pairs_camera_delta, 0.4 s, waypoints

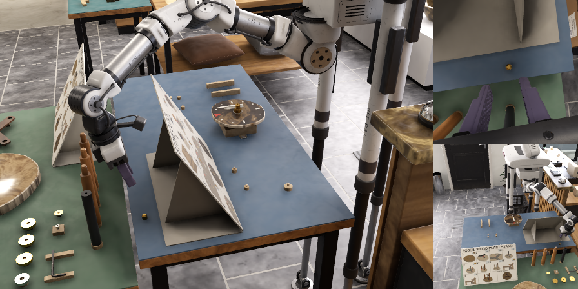R -213 77 1207, 30 76 57, 29 50 -82, 37. Base. Camera 834, -3 -85 -53

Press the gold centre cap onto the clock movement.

position x=+3 y=+10 z=+6
